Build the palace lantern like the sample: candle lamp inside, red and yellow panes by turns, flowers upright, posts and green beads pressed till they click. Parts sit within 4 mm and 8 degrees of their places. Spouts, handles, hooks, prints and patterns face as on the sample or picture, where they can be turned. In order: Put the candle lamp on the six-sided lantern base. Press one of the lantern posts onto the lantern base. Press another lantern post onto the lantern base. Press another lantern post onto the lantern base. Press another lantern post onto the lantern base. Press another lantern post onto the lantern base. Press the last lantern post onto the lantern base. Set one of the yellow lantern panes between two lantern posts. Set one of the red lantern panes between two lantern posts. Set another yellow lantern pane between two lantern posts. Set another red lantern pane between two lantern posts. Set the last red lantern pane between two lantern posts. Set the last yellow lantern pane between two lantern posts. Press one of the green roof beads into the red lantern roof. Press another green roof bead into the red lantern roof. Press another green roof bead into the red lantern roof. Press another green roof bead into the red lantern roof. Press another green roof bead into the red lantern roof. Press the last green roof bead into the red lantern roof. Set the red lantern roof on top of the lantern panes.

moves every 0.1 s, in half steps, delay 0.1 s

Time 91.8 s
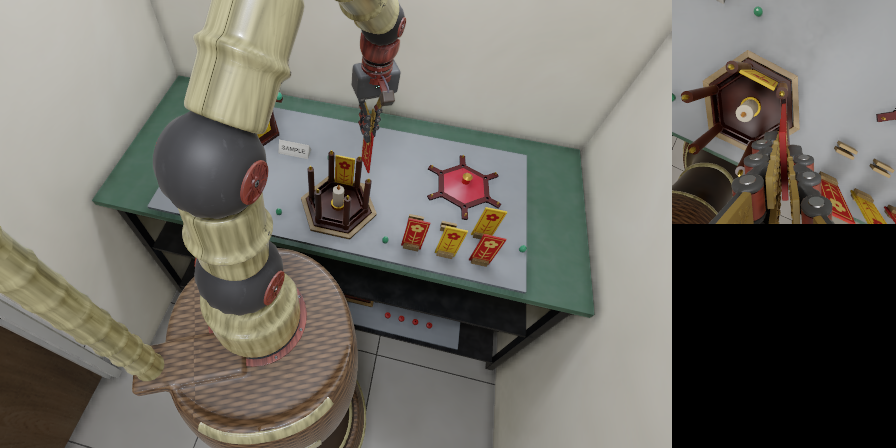C557 R522679436500600500596500528004e487545362

R496522498
R496548498501498498500
R497576497
R499594497
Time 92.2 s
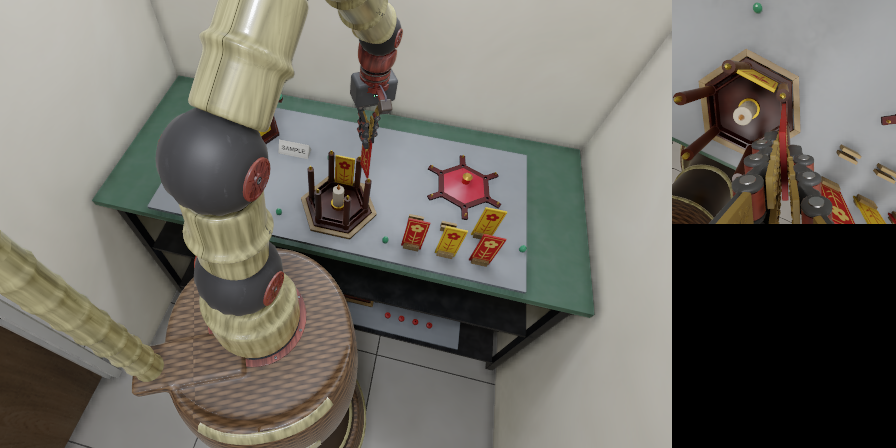C557 R522690437500600500596500529004e489549368

R499604497
R499598497
R497570497
R498540495
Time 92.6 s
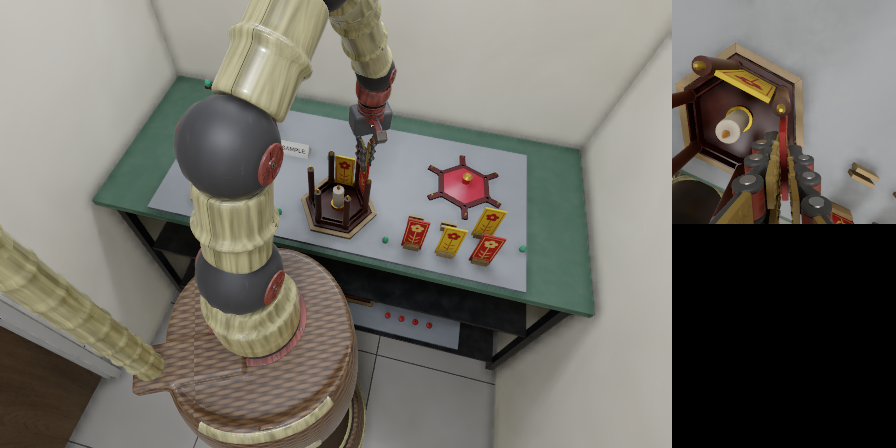C557 R522711437500600500596500529004e494559378

R498520495
R497516497
hold
R499506497
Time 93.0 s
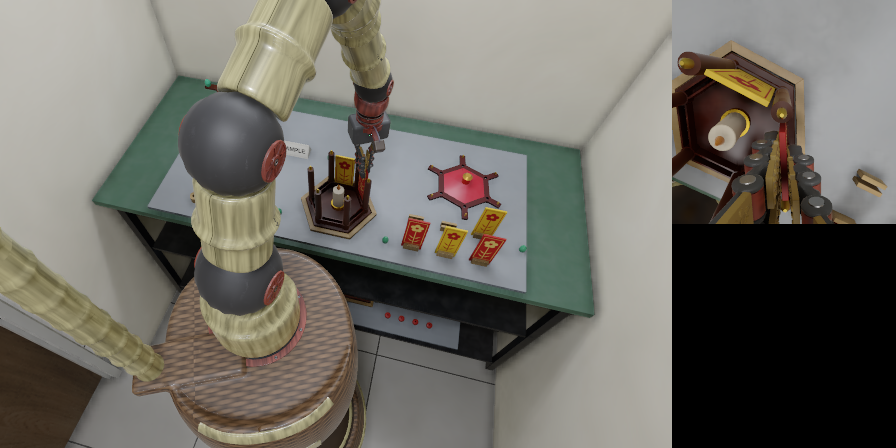C557 R522713437501600500596499529004e495561380

R499506497
hold
R497504497
R497492497
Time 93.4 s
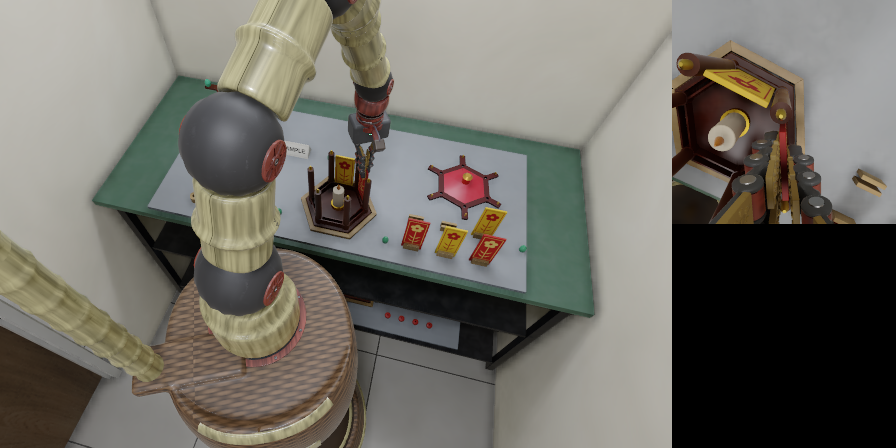C557 R522713437501600500596499529004e495561380

R497482497
R499480497
hold
hold
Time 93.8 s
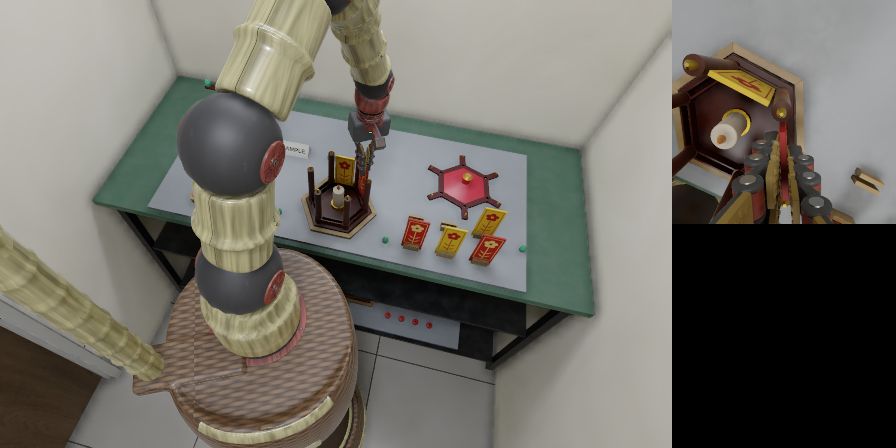C557 R522711436500600500596499529004e494559378

R499496497
hold
R497500497
R497506497500502500500
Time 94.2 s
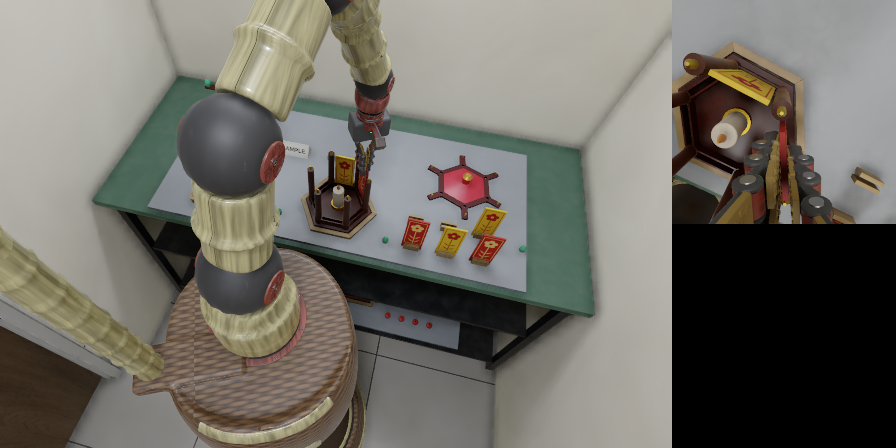C557 R522712436500600500596500529004e494559378

R497512497
R499514497
R499508497
hold
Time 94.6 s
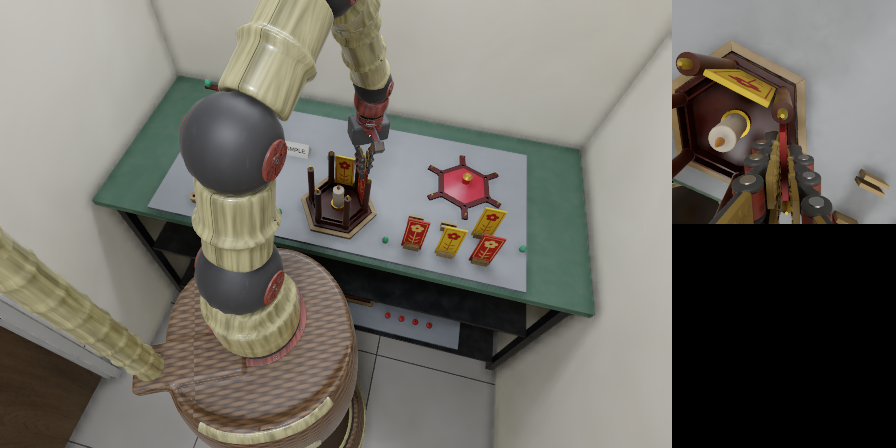C557 R522715436500600500596500528004e495561380

hold
R497504497
R499514497
R498516499
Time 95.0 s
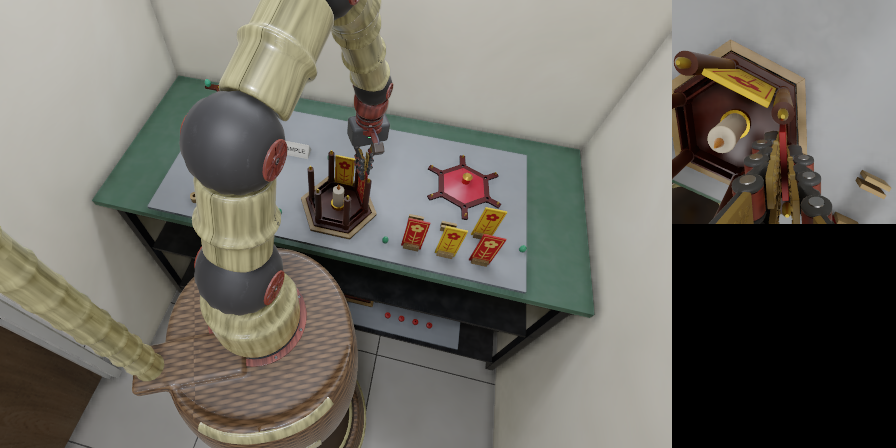C557 R522716436500600500596500528004e495562381

R498512499500500500513
R499504497
hold
hold
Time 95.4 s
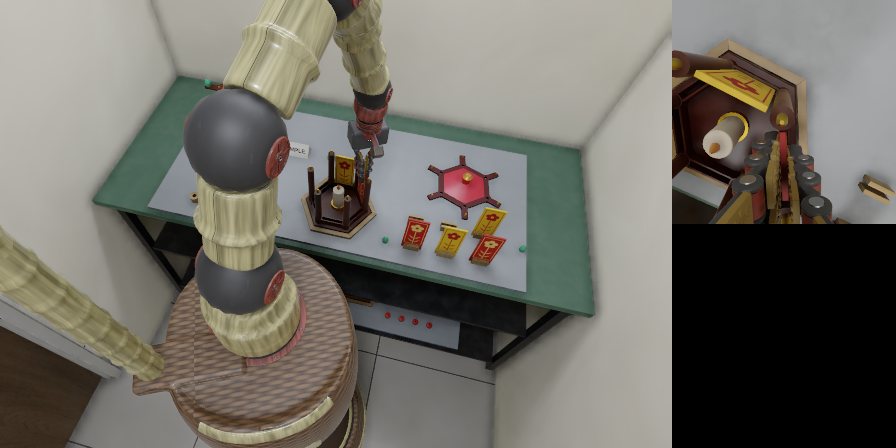C557 R522718436500600500596500528006e496563382

hold
hold
R499492497
R497462497
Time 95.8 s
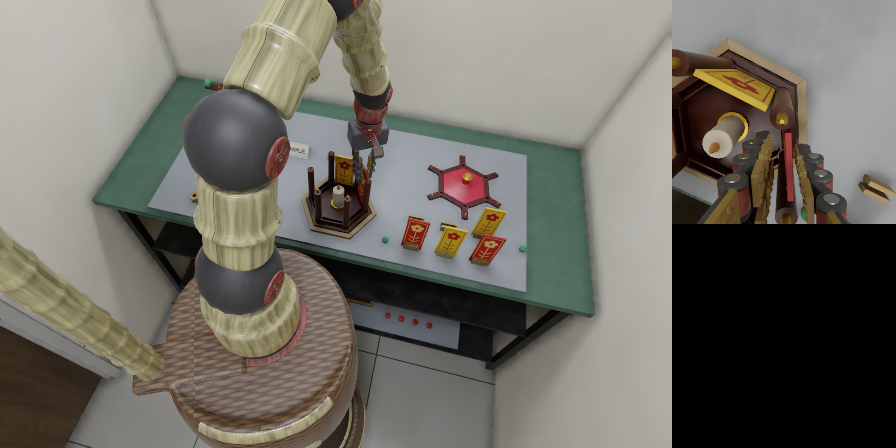C557 R522718436500600500596500528019e496563382

R499428497
R503402497
R512396492500496500503
R543412486500484500500
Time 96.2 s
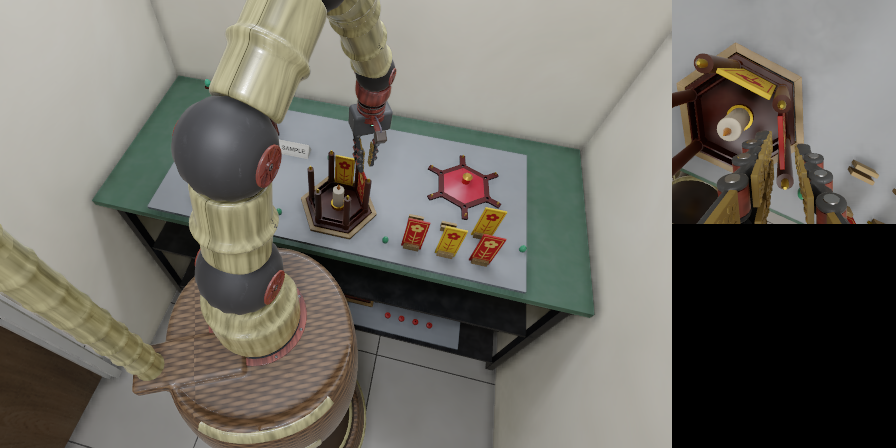C557 R524697435501600501595499531019e492553372

R573440477497472501500
R595478471497466501500
R602506469500464500500
R603522467500464500500
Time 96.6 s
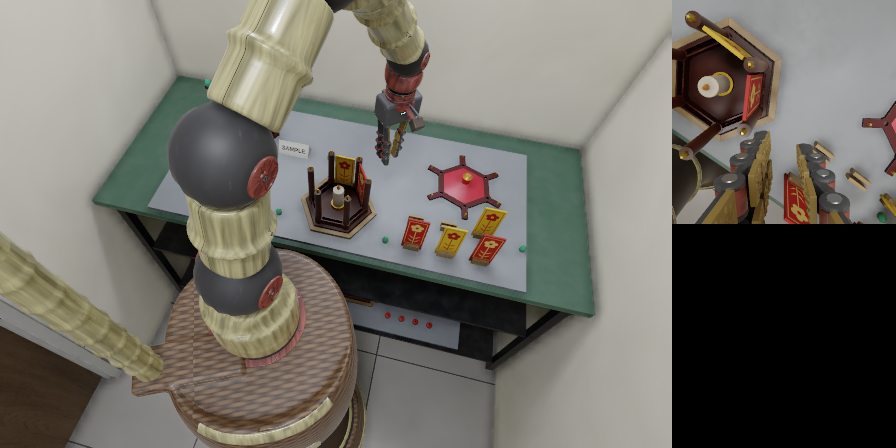C557 R542694430499600500586500551022e499552368

R601524467501464498500
R600526464499464497500
R600524464499462497500
R602526465501462498500
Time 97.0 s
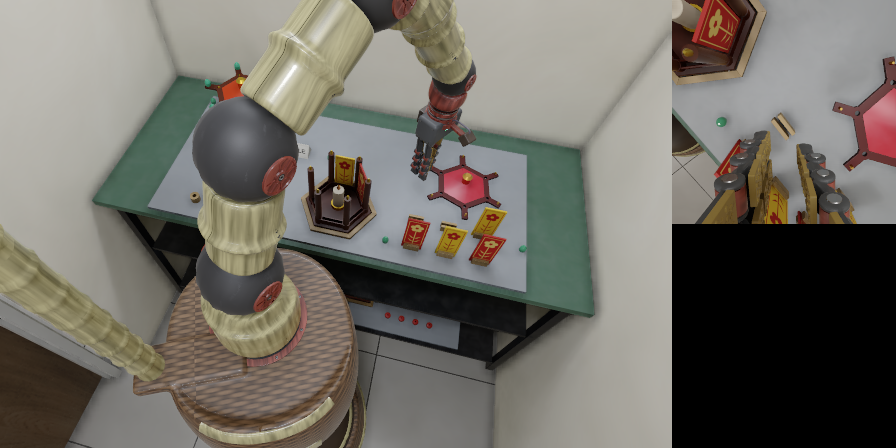C557 R564700423499600500569501572022e512558368

R604526466501464498500
R604526466499464497500
R601524467500464496500
R601526467502464496500
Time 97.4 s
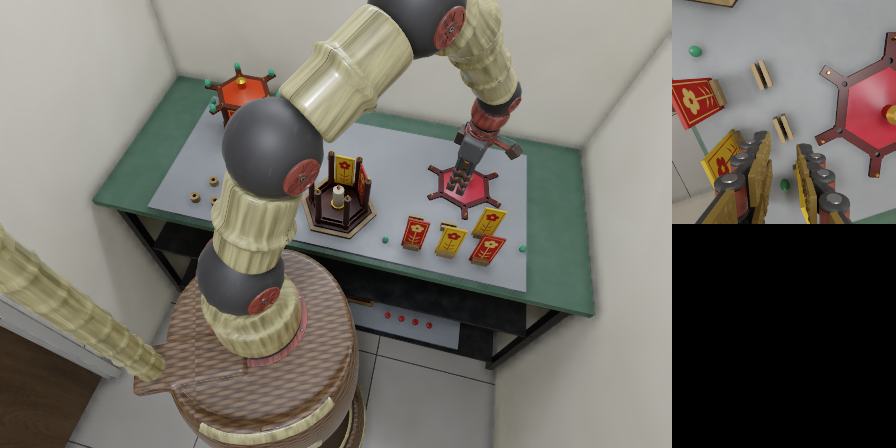C557 R586705416499600500547501588022e526566367

R599524466501464498500
R591522469501468498500
R576518474501472498500
R544510484499484497500
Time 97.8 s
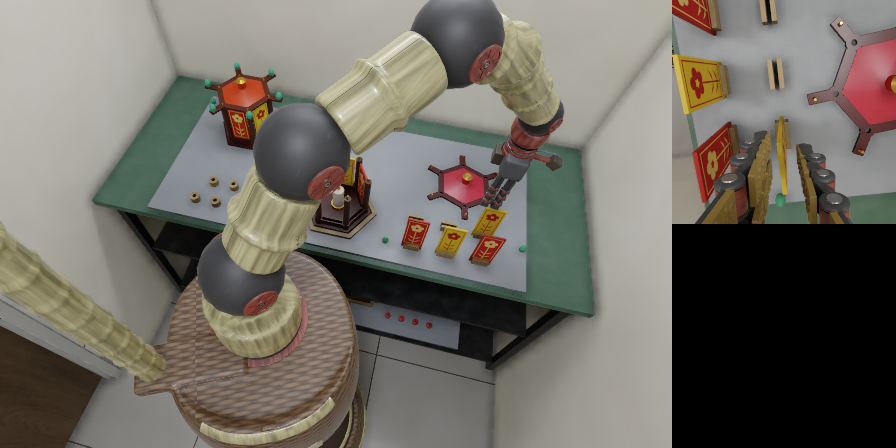C557 R606711410499600500525500597022e538575366

R513502495499494497500
R496498498
R494496498501500498500
R499502497
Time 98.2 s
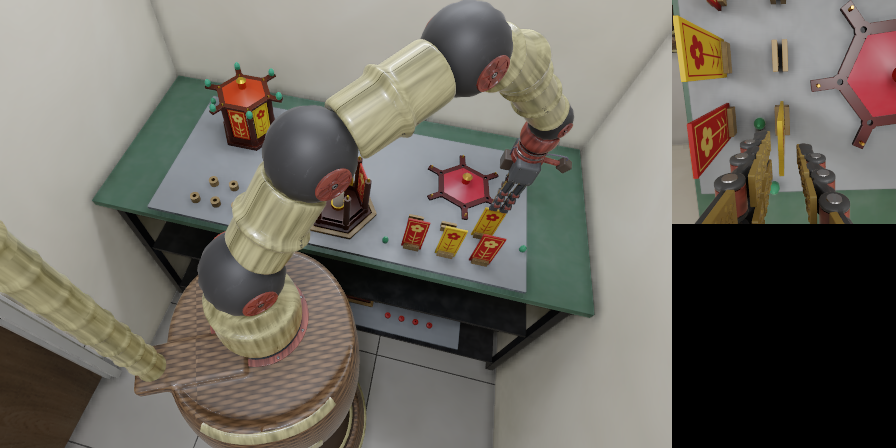C557 R608711409500600500522500597022e538576366

R500532494
R500558489500500500491
R499550491
R502522496
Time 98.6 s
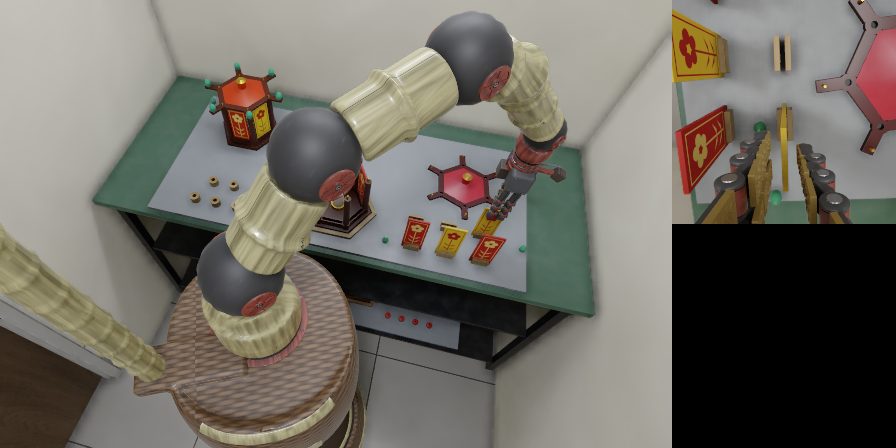C557 R608721408500600500522500597022e542581367

R499504497
hold
hold
R498496499500500500487
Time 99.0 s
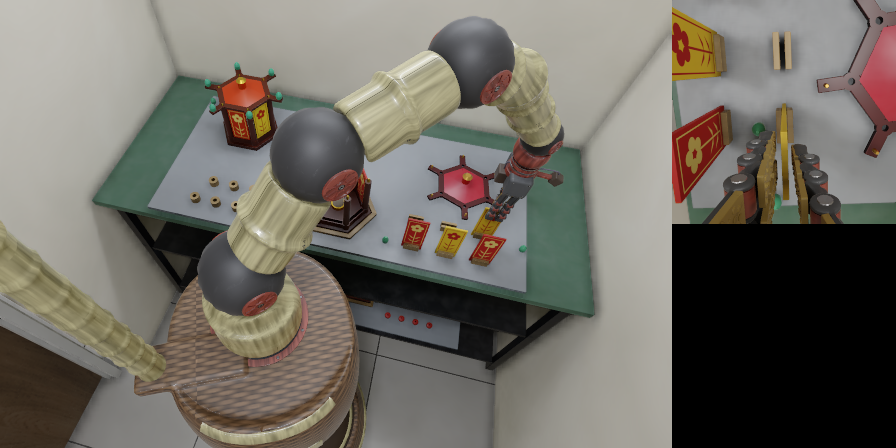C557 R608722408500600500522500597013e542582367

hold
hold
hold
hold
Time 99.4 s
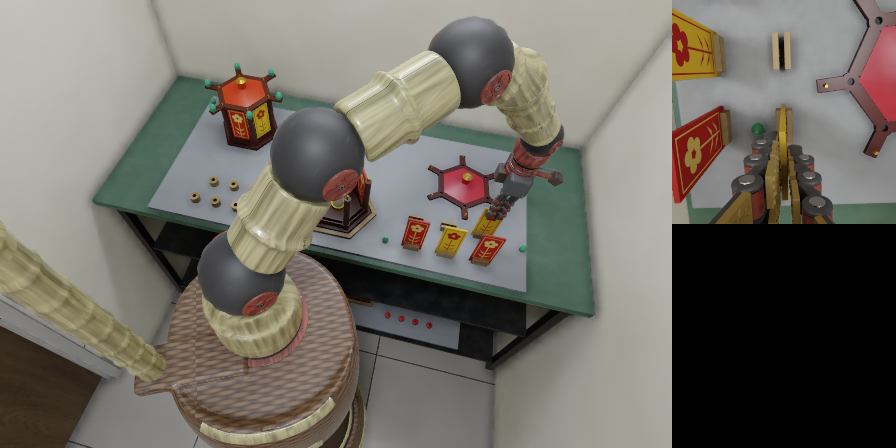C557 R608722408500600500522500597004e542582367

hold
R499492497
R499468497500502500500
R499442497500506500500
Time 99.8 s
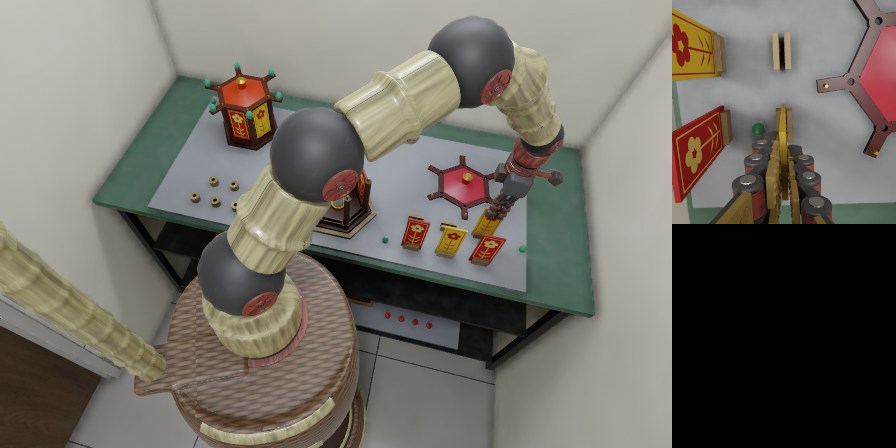C557 R608720408500600500523500597004e541580367

R497426497501518498500
R493426497500530500500
R487426499500536500500
R480430500499538502500
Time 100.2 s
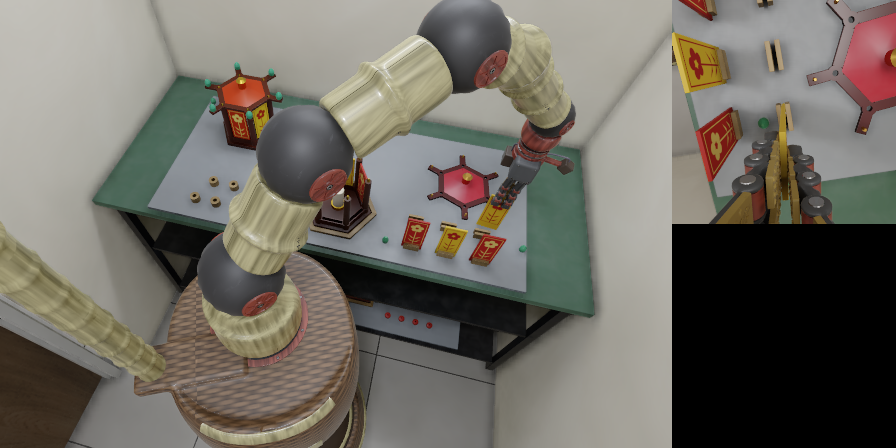C557 R607704408501600500541499591004e536571364

R469436502499538502500
R457442504500536500500
R448450504500536500500
R440458503501538503500
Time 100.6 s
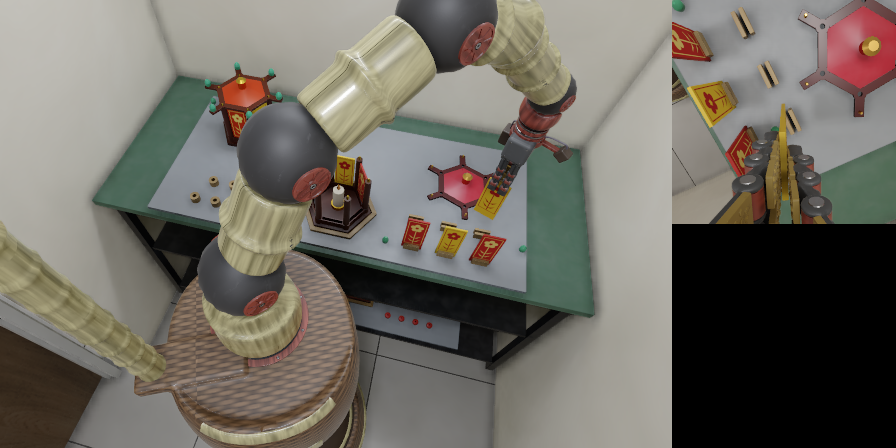C557 R598692409501600500565499576004e527562361

R438466504501536503500
R435472505500536500500
R432474506500536500500
R430474505499536502500
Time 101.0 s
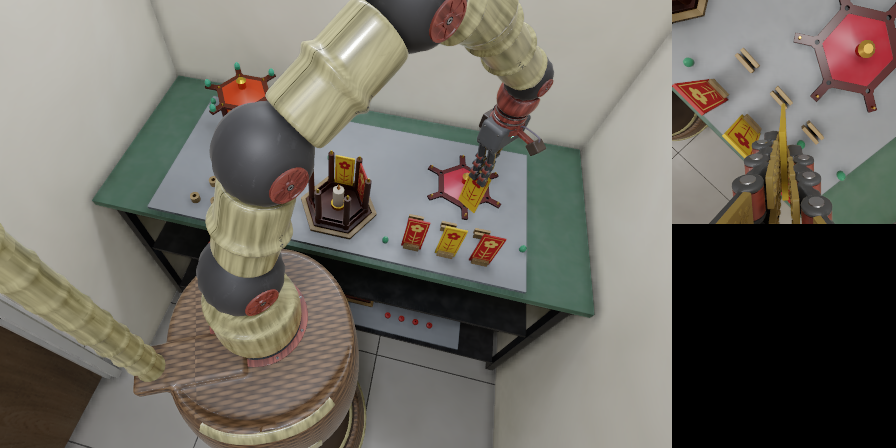C557 R584686411501600500584499555004e517554359

R431474504499538502500
R433474504501538503500
R432474506501536503500
R432474506499536502500
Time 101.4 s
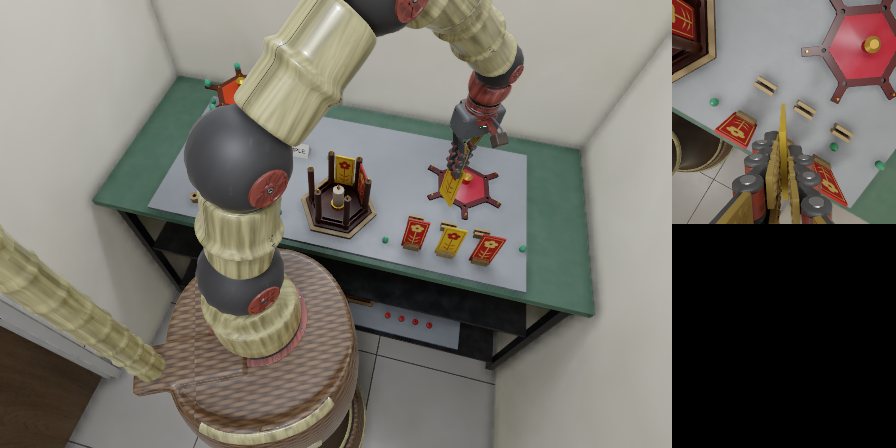C557 R570681413501600500596499529004e507549357

R432474506500536500500
R433474504500536500500
R431476504501538503500
R430476505501538503500
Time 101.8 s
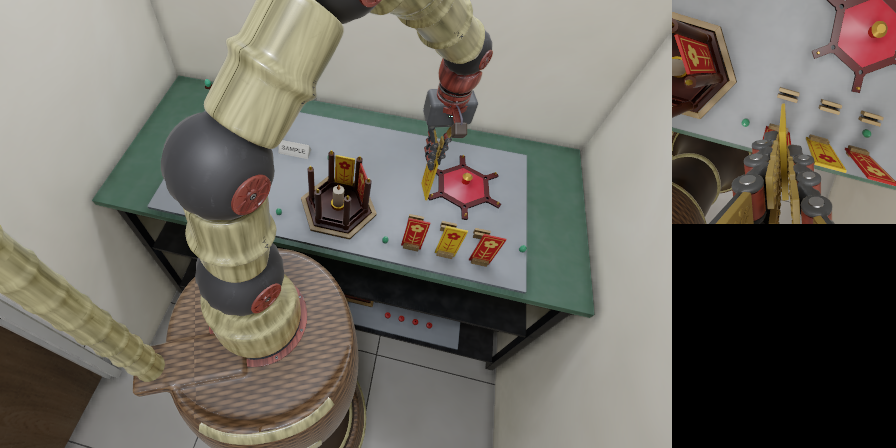C557 R555677415501600500600499502004e498544354

R432478506499536502500
R432478506500536500500
R430482505502536501500
R430484505501536503500
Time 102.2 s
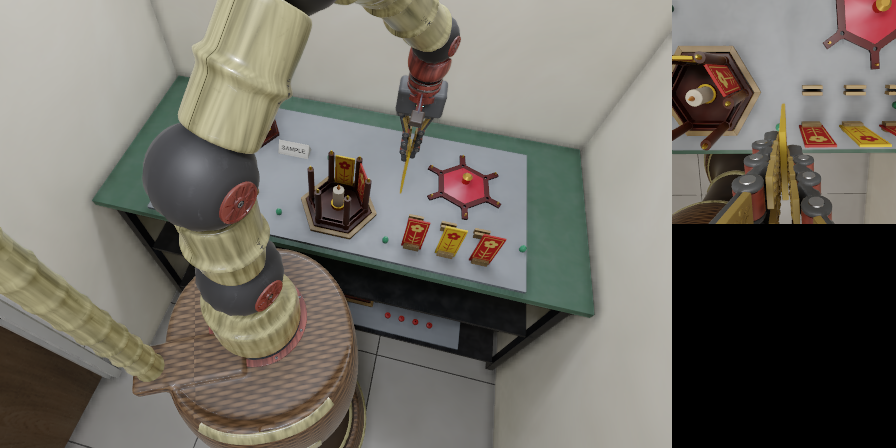C557 R538673417501600500596499471004e489540350

R429488505499538502500
R430492505499538502500
R430504505502536501500
R435514505502536501500
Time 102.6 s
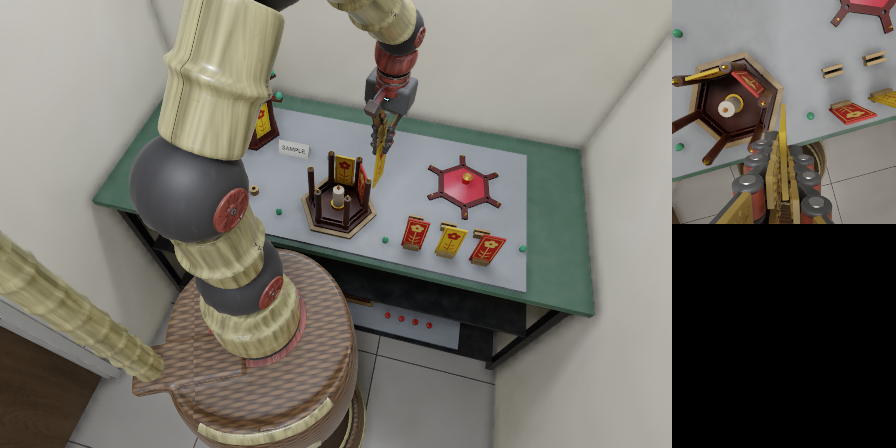C557 R525672419501600500586499448004e483539347

R452530501499534502500
R470538500501530503500
R487528501502518501500
hold
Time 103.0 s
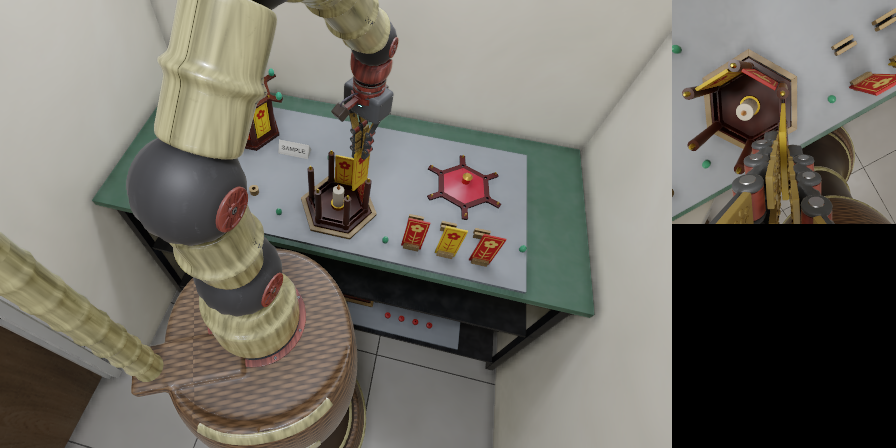C557 R518679420501600500573500432004e482540350

hold
R498496495500500500500
hold
R498500499
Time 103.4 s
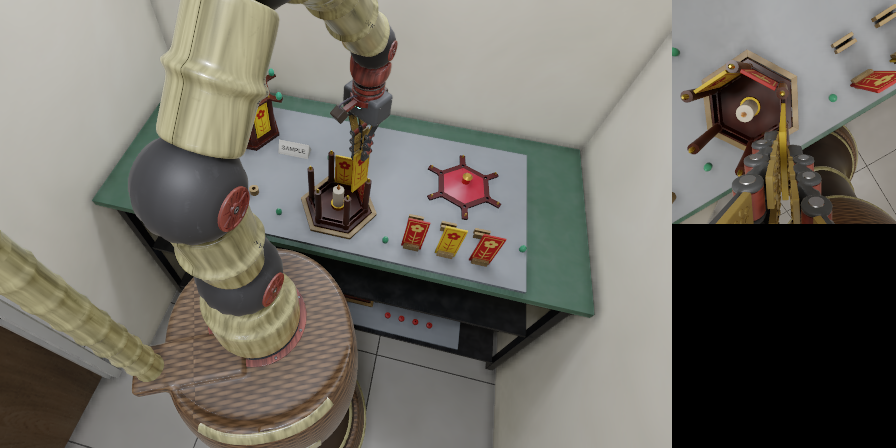C557 R518679419500600500573500431004e482540350

R498522499
R496548498
R496576498
R499594497
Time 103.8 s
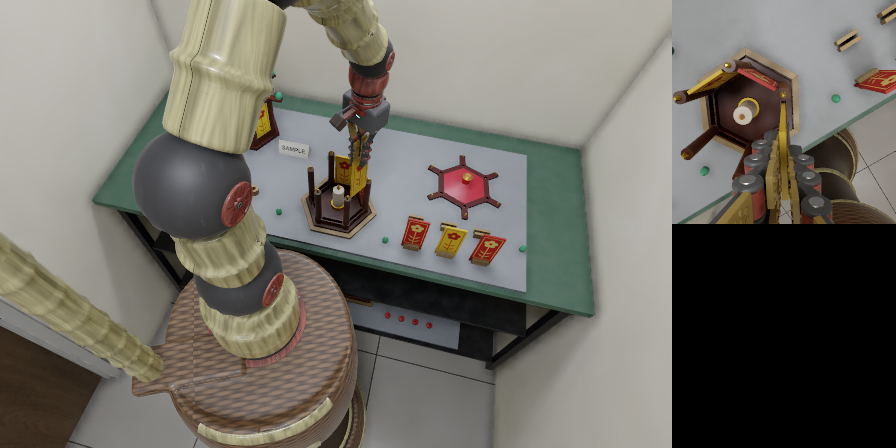C557 R517690420500600499573499431004e485544357

R500604496502502501500
R500598496
R497570497
R497540497
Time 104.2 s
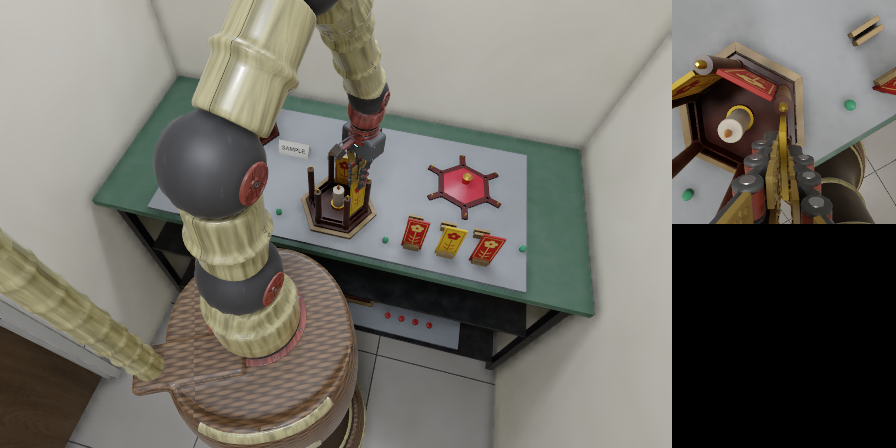C557 R517711420500600499572500431004e491554369

R497522497
R498516495
R499508497
hold
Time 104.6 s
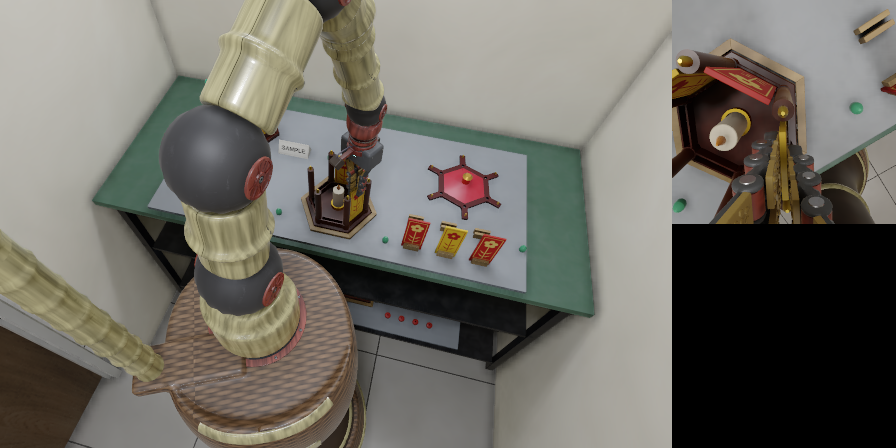C557 R517715419500600500572500431004e493556371

hold
R499496497
R499498497
R499506497
R499512497
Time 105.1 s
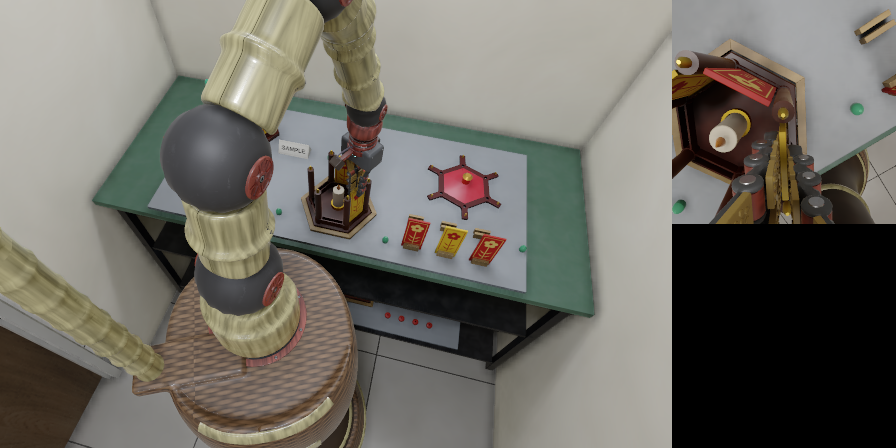C557 R517715420500600500572500431004e493557372

R499514497
R499512497501500498513
hold
hold
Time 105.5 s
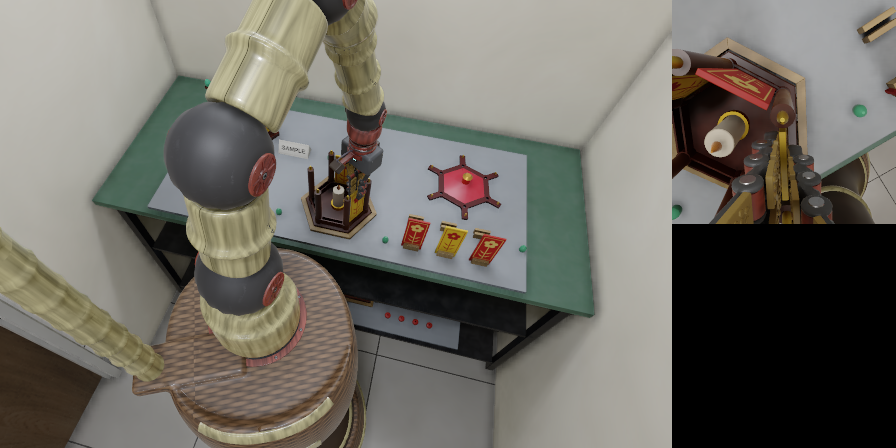C557 R517718420500600500572500431004e494558373

hold
hold
hold
R499492497
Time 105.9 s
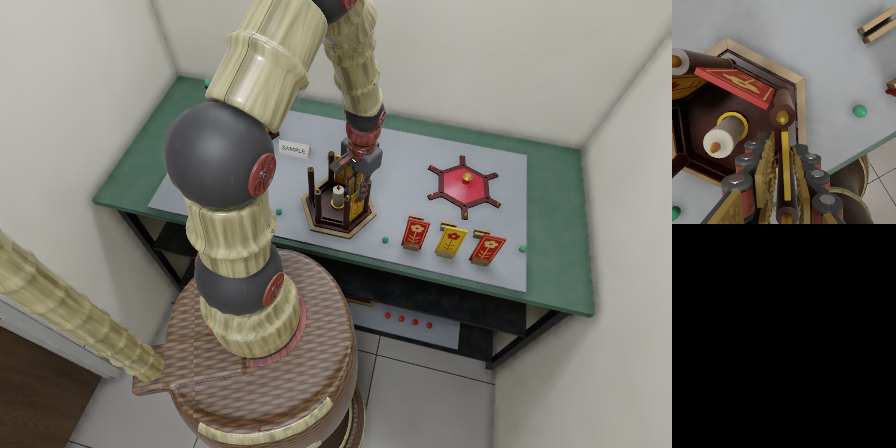C557 R517719420501600500572500431019e494558373

R499462497
R499428497
R503402497
R513396490499502502503
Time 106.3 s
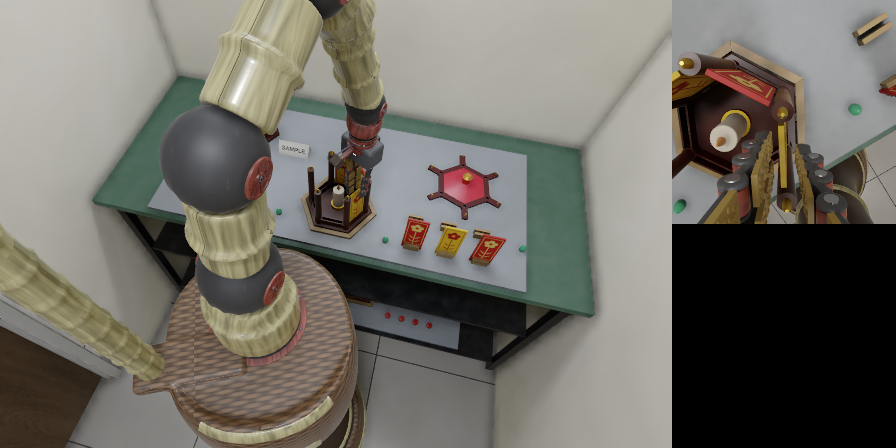C557 R518709419501600501572500431019e490551365

R544412484499514502500
R574440473497528501500
R593478465498534499500
R602506463500534500500
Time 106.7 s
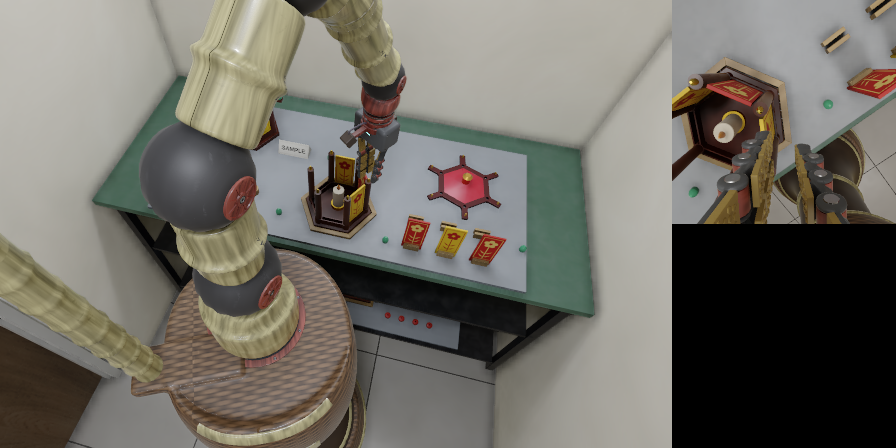C557 R529693415500600500562500422020e492546357

R604522459500536500500
R602526458498536499500
R600526458499534497500
R600524460499534497500
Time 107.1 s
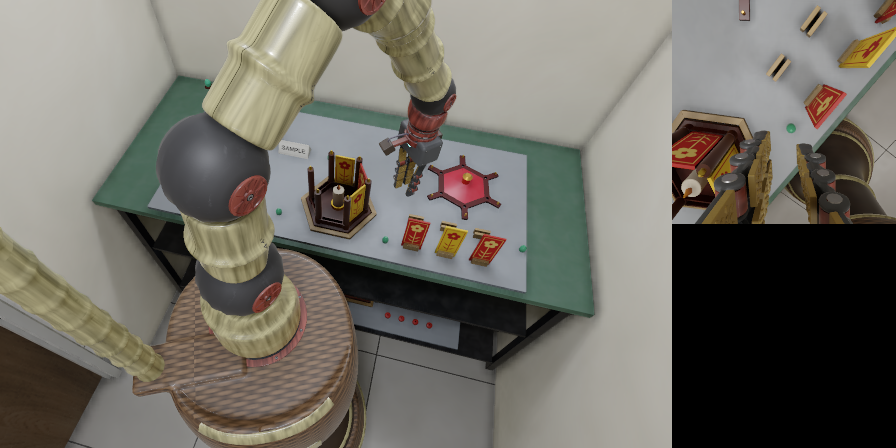C557 R551698407499600500540501408022e505551357

R600524458499536497500
R602524458499536497500
R601526460499534497500
R601526460499534497500
